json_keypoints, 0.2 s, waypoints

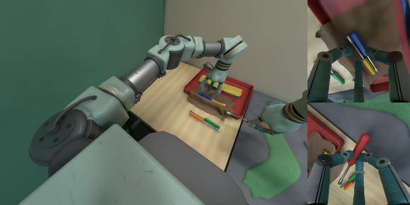R 512 -151 95, 29 5 -96, -95 -7 -30, 7, tips 0 -20 146, 6 5 146, -6 5 146. L 621 81 62, -6 0 -100, 100 5 -6, 31, tips 0 23 146, 20 -11 147, -21 -12 147. Base. Camera 86 48 486, 49 41 -77, 64 -77 0
{"right": {"points": [476.6, -157.0, 209.2, 524.7, -150.3, 98.6, 498.7, -152.3, 90.6], "thumb": [0.0, -19.9, 145.9], "index": [5.6, 4.6, 146.2], "middle": [-5.6, 5.2, 146.2]}, "left": {"points": [628.7, 80.9, 182.0, 646.7, 82.2, 60.6, 595.9, 79.7, 63.7], "thumb": [0.0, 23.4, 146.4], "index": [20.0, -11.3, 146.6], "middle": [-20.6, -12.3, 146.7]}, "base": [0.0, 0.0, 0.000]}

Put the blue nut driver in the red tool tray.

{"right": {"points": [482.4, -154.1, 210.0, 526.2, -148.2, 98.0, 506.9, -149.7, 92.2], "thumb": [0.0, -6.9, 139.9], "index": [-8.6, -5.2, 136.2], "middle": [8.6, -5.3, 134.9]}, "left": {"points": [617.2, 80.5, 194.8, 637.5, 82.5, 73.8, 586.4, 79.9, 76.0], "thumb": [0.0, 23.7, 146.2], "index": [20.2, -11.3, 146.6], "middle": [-20.6, -11.3, 146.7]}}
